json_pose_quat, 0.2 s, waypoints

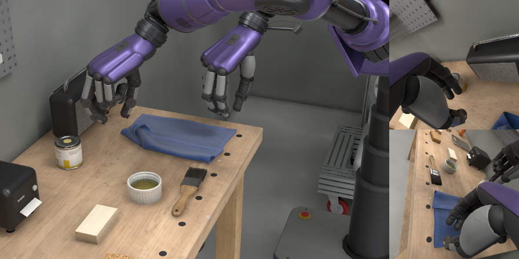R 465 380 94, 0 0 -100, 52 85 0, 29, tips 26 54 218, 42 110 219, 11 110 220, -17 71 115, -38 68 104. L 742 608 135, 4 2 -100, -73 -68 -4, 42, tips 26 -47 218, 42 -114 220, 11 -115 219, -17 -70 116, -37 -69 104. Camera -31 2022 940, 31 -82 -48, -94 -35 0
{"right": {"position": [0.465, 0.380, 0.094], "rotation": [0.000, -0.273, -0.962, -0.001], "gripper": 0.029, "thumb": [0.026, 0.054, 0.218], "index": [0.042, 0.110, 0.219], "middle": [0.011, 0.110, 0.220], "ring": [-0.017, 0.071, 0.115], "little": [-0.038, 0.068, 0.104]}, "left": {"position": [0.742, 0.608, 0.135], "rotation": [0.015, -0.917, 0.399, -0.014], "gripper": 0.042, "thumb": [0.026, -0.047, 0.218], "index": [0.042, -0.114, 0.220], "middle": [0.011, -0.115, 0.219], "ring": [-0.017, -0.070, 0.116], "little": [-0.037, -0.069, 0.104]}}

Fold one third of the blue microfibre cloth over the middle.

{"right": {"rotation": [0.000, -0.273, -0.962, -0.002], "gripper": 0.030, "little": [-0.037, 0.069, 0.104]}, "left": {"position": [0.713, 0.576, 0.130], "rotation": [0.002, -0.920, 0.391, 0.000], "gripper": 0.032, "thumb": [0.027, -0.056, 0.216], "index": [0.041, -0.107, 0.219], "middle": [0.011, -0.109, 0.217], "ring": [-0.017, -0.070, 0.114], "little": [-0.037, -0.068, 0.103]}}
